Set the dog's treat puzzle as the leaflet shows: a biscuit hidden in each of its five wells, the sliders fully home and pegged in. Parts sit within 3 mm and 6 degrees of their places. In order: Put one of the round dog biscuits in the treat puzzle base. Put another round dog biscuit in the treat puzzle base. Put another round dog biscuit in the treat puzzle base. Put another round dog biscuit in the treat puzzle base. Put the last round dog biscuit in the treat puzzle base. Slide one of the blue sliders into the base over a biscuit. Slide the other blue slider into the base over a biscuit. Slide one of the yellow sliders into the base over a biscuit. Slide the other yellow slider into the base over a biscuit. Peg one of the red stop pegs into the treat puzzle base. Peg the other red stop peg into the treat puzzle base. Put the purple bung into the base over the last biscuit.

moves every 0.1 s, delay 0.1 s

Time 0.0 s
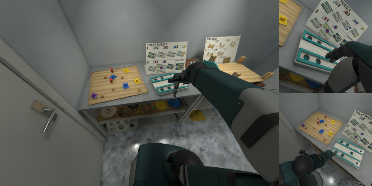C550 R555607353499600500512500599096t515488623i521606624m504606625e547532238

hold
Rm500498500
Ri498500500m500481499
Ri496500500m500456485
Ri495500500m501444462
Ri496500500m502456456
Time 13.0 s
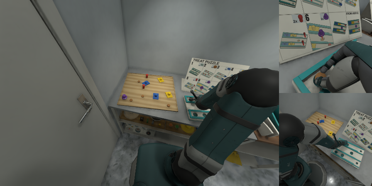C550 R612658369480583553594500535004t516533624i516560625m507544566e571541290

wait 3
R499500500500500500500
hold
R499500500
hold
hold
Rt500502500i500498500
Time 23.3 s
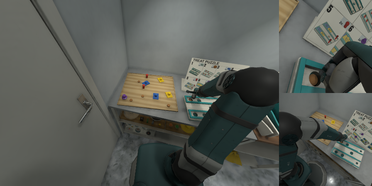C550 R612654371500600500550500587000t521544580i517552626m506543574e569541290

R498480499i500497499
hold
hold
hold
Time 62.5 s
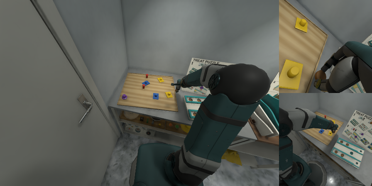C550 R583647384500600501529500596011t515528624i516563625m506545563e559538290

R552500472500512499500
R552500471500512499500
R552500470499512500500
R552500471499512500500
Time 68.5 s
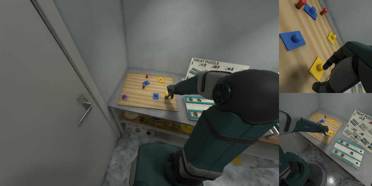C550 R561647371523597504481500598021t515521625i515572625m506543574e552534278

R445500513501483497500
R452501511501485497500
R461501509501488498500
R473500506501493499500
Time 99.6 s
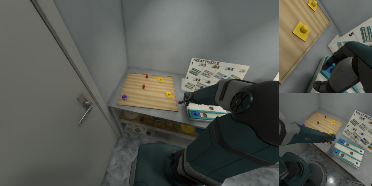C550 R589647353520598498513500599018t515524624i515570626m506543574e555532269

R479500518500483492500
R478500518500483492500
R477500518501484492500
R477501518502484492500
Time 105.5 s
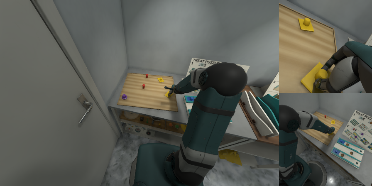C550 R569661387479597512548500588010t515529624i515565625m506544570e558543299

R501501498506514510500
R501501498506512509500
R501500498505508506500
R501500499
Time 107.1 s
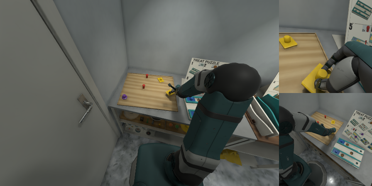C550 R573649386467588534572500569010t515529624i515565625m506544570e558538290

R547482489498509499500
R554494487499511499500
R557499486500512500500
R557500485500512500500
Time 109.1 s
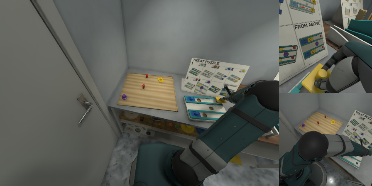C550 R670652365493589545599500514010t515529624i515565625m506544570e592551290

hold
hold
R500503499503501498500
R500506499504502497500
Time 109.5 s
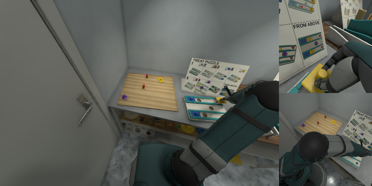C550 R671652364494589546599500513010t515529624i515565625m506544570e592551290

R500507499503501498500
R500506499
hold
R500502498500500499500
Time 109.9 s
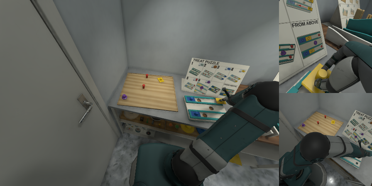C550 R671654364497587549599497512010t515529624i515565625m506544570e593552291

R500500498
R500500498
R500501499499500501500
R500502500499500502500
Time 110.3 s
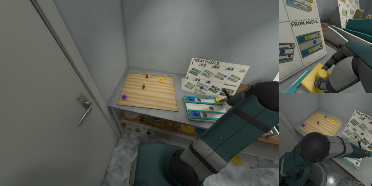C550 R671655363497587549599496512010t515529624i515565625m506544570e593552291

R501502501498500503500
R501503501498500503500
hold
R500502501
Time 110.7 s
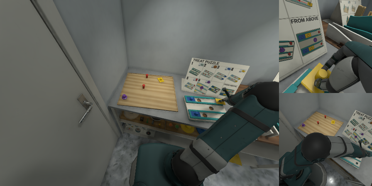C550 R671656364495588547599500512010t515529624i515565625m506544570e594553291

R500502501
R500503501
hold
hold
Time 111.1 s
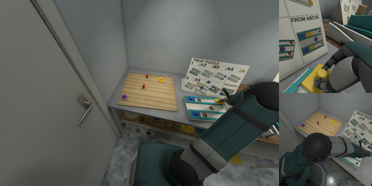C550 R671657364494588547599500512010t515529624i515564625m506544570e594553292

R500500500
hold
R499500500
R494500500501500500500
R487500501502500500500
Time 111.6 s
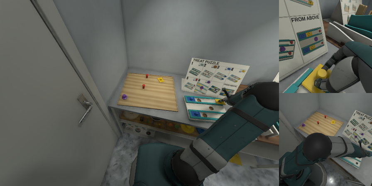C550 R671657364494588547599500512010t515529624i515564625m506544570e594553292

R479499502503500501500
R472500502504500501500
R466500503506500501500
R461500503507500501500
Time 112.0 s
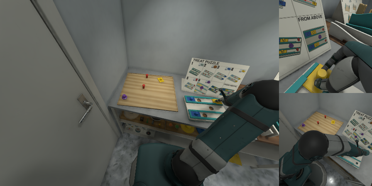C550 R663656365494586550599500512010t515529624i515565625m506544570e591551291

R458501503508500501500
R457501503509500501500
R457501504509500501500
R459501504509500501500
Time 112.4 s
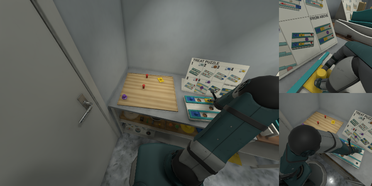C550 R645656366493579561599500511010t516530624i515565626m506544570e583546290

R464501503509500501500
R470501503508500501500
R477501503507500501500
R484501502505500501500
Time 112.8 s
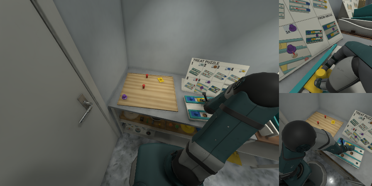C550 R633657367492572569599500512010t515530624i515565626m506544570e580545291

R491501501
R496500501
hold
hold
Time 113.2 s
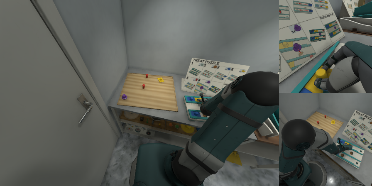C550 R628657367491568573599500512009t515530624i515565626m506544570e579545292

Rt500501500i500496499
Ri500499500
Rt500499500i500501500
Rt500497500i500503500
Rt500495500i500504500
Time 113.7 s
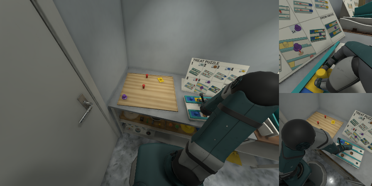C550 R628657367491568572599500512010t515530624i515567626m506544570e579545292

hold
Rt500497500m500500501
Rt500498500m500500502
hold
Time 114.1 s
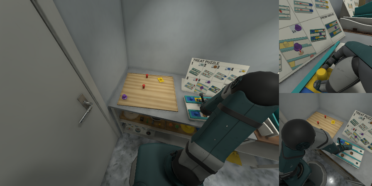C550 R628657367491568572599500512017t515525624i515571626m506543570e579545292

Ri500499499m500500502
R500498500t500499500m500500502
R499487501i500499500m500500502
R497476503499499500500m500500502
R489477510495494499500
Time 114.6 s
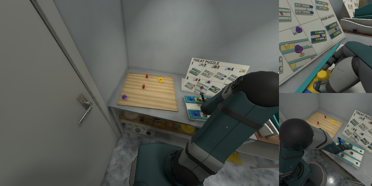C550 R628652368491569572599500512018t515524624i515570626m506543573e576542289

R482485518490489498500
R478493523487486497500
R476496523487485497500
R475498523488485497500
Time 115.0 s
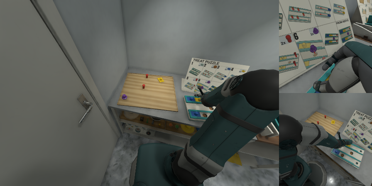C550 R621648374483578560596500527018t515524624i515570626m506543574e572540287

R475498523489485496500
R476499523489484495500
R477499522490484495500
R477499522490484495500
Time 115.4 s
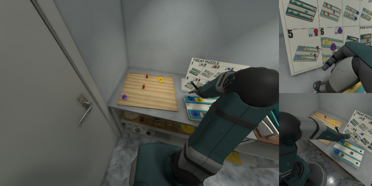C550 R610648383477589540587500550018t515524624i515570626m506543574e568541291

R477498521491484494500
R478498520492484494500
R478499520492484494500
R478499520493483493500
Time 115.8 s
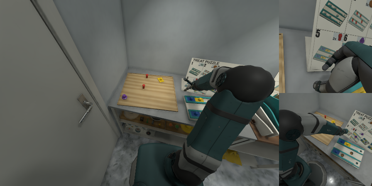C550 R602648390478594525575500566018t515524624i515570626m506543574e567542293

R478499519493483493500
R479499518494483493500
R479499518495483492500
R479500518496483492500
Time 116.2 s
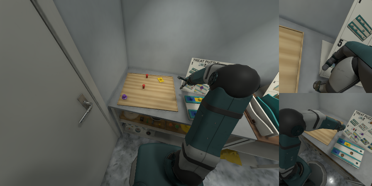C550 R594648397484598511557500582018t515524624i515570626m506543574e565544298

R479500517496483492500
R479500516496483492500
R479500516496483492500
R479499516497483492500
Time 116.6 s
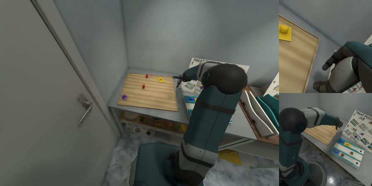C550 R586648403494600502535500594018t515524624i515570626m506543574e563546302

R479500516498483491500
R479500516499483491500
R479500516499483491500
R479500515499483491500
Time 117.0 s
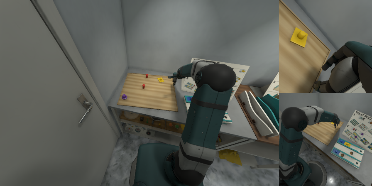C550 R578648410507600499511500599018t515524624i515570626m506543574e560549306

R479500515500483491500
R478500515501484491500
R478500515502484491500
R477500515502483490500
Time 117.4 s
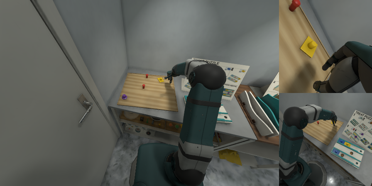C550 R570648416520598503487500599018t515524624i515570626m506543574e557551310

R477500516502483490500
R477501516503484490500
R476501516504484490500
R476501515505485490500
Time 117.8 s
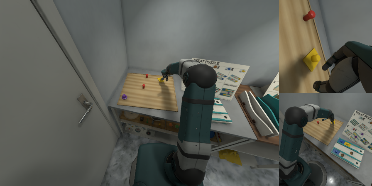C550 R561648422533594512464500593018t515524624i515570626m506543574e553553313

R477501515505486491500
R481500513504489492500
R485500510503492494500
R492501505502495497500
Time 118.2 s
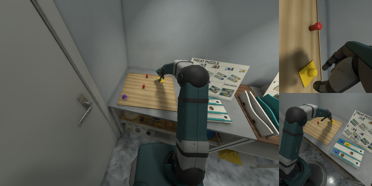C550 R553648429541588525447501585018t515524624i515570626m506543574e550556316

hold
R499500500
hold
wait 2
R501507507t500496500i500503500
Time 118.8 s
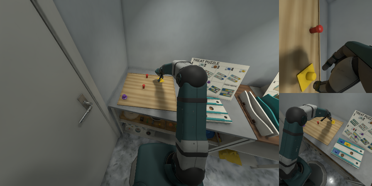C550 R552648430541587527445500583018t515524624i515570626m506543574e549557316

R503515515500501501500
R506524519500502501500
R509527518500502501500
R509524513
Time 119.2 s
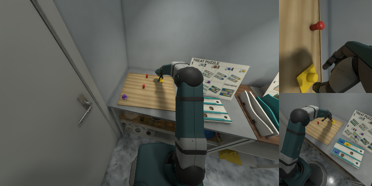C550 R553655435541587526446500584023t515520624i515573626m506543574e550565323

R508519508500501500500
R505510503
hold
hold
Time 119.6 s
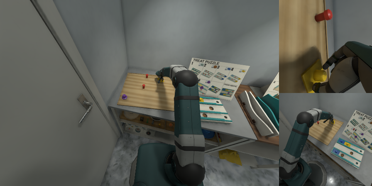C550 R556662438541588525448501585023t515520624i515573626m506543574e551569326

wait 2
Rt500506500i500493499
hold
Ri500494500
Rt500504500i500496500
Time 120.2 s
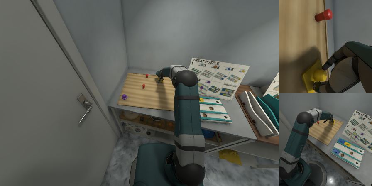C550 R556661438541587525448500585017t515524624i515568625m506543574e551569326

Rt500504500i500496500
Ri500495500
Rt500504500i500495500
Rt500502500i500498500
R500500500500501501500t501503499i501498499m500500498
R501500500498504504500m500500497
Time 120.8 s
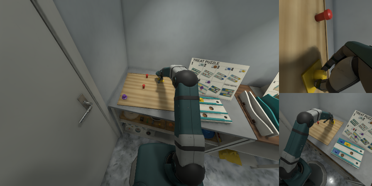C550 R556661438541587525447500585011t515528625i515564626m506543574e551569326

R501500501496508507500t501505499i501495499
R502500502495511510500t500505499m500500497
R502499502495513512500
R502499502495515513500
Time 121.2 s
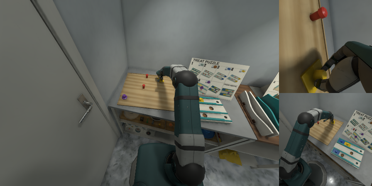C550 R556661439535592517456500590010t515528624i516563626m506543571e551570327

R502500501496515512500
R502500501497515512500
R502500501497516512500
R502500501498516512500
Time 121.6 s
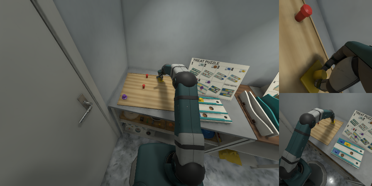C550 R556661439519598504479500598010t514529624i516563626m507543570e552573329

R503500501499516512500
R503500500500516511500
R503500500500516511500
R502500500501516511500
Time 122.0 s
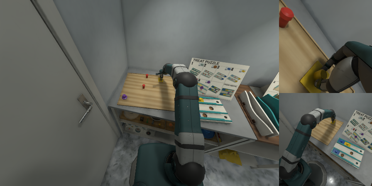C550 R557661439505600500500500600010t514529624i516563626m507543570e553573329

R502500500502516511500
R502500499502516511500
R502500499503516512500t502505500
R502500499504516512500
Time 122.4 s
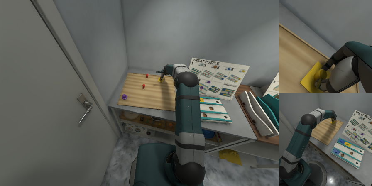C550 R557661439489599503522500597010t514529624i516563626m507543570e554572328

R503500498504515511500
R503501498504513510500
R502501499504511509500
R501501499503507505500
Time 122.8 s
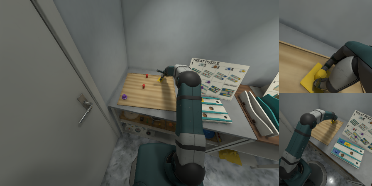C550 R557661439474596512543500590010t516529625i516563626m507543570e555570327

hold
hold
hold
R500500500501503502500
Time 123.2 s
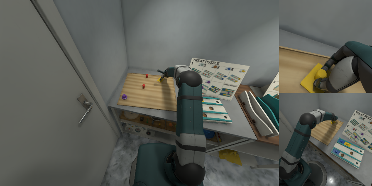C550 R557661438471594516548500588010t516529625i516563626m507543570e555569327

R501498499502505504500
R502486498
R505472495500500499500
R515466485499501498500
